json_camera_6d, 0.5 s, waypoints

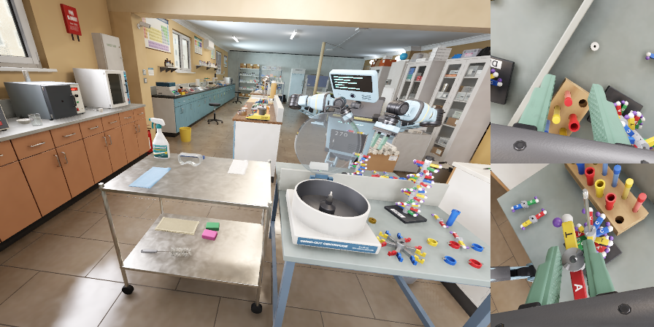R 724 -219 1334, 53 85 3, -48 32 -82, 23. L 704 -95 1099, -31 89 33, -25 -41 88, 36. Base. Camera 618, 6 -92 -40
{"right": {"position": [0.724, -0.219, 1.334], "rotation": [0.703, -0.416, -0.576, -0.477, 0.325, -0.817], "gripper": 0.023}, "left": {"position": [0.704, -0.095, 1.099], "rotation": [-0.919, -0.191, -0.346, -0.247, -0.406, 0.880], "gripper": 0.036}, "base": [0.000, 0.000, 0.000]}

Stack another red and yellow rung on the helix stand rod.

{"right": {"position": [0.769, -0.237, 1.311], "rotation": [0.777, -0.565, -0.278, -0.044, 0.392, -0.919], "gripper": 0.000}, "left": {"position": [0.704, -0.094, 1.099], "rotation": [-0.918, -0.191, -0.346, -0.247, -0.406, 0.880], "gripper": 0.036}, "base": [0.000, 0.000, 0.000]}
